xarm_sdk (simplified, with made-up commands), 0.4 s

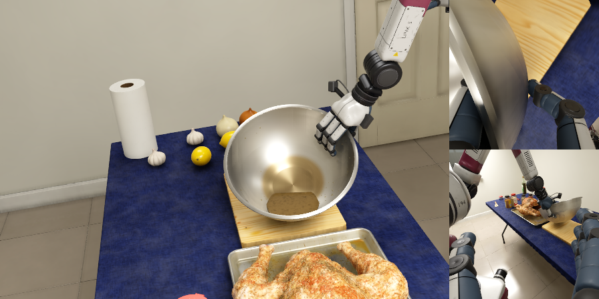R 486 -122 380, -20 98 -7, 98 20 0, 126, tips 0 -75 145, 23 74 147, 0 74 147, -23 74 147. L 569 378 169, 51 17 -84, -25 -91 -34, 0, tips 0 11 145, 23 -10 146, 0 -4 146, -23 -4 144. Camera -106 1523 858, 59 -67 -45, -78 -61 -13
right.set_servo_cartesian([486.2, -122.4, 380.3, -176.5, -86.0, 98.2])
right.set_gripper_position(850)
right.move_thumb(0.0, -75.3, 145.1)
right.move_index(23.0, 73.6, 146.7)
right.move_middle(0.0, 73.6, 146.7)
right.move_ring(-23.0, 73.6, 146.7)
left.set_servo_cartesian([568.8, 377.8, 168.8, -158.2, -24.8, -24.9])
left.set_gripper_position(0)
left.move_thumb(0.0, 10.7, 144.8)
left.move_index(23.0, -10.1, 145.6)
left.move_middle(0.0, -4.5, 146.1)
left.move_ring(-23.0, -4.5, 143.9)

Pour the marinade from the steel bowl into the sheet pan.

right.set_servo_cartesian([485.7, -123.0, 380.4, -176.9, -86.0, 98.5])
left.set_servo_cartesian([568.1, 376.9, 170.9, -156.2, -24.6, -25.9])
left.move_thumb(0.0, -12.3, 131.9)
left.move_index(23.0, -2.3, 142.8)
left.move_middle(0.0, 5.4, 141.2)
left.move_ring(-23.0, -1.5, 141.9)
